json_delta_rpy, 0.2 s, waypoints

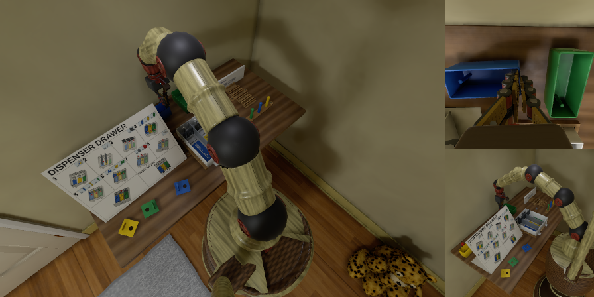R 750 -100 69, -1 0 -100, 7 -100 0, 2. Base. Camera 31 147 857, 36 -32 -87, -66 -75 0

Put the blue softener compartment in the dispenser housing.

{"arm": {"position": {"x": -8.6, "y": 0.8, "z": 18.1}, "rotation": {"roll": 0.0, "pitch": 0.1, "yaw": -4.0}, "grip": 0.00}, "base": {"forward": 0.1, "left": 0.1, "turn_left": 0.0}}
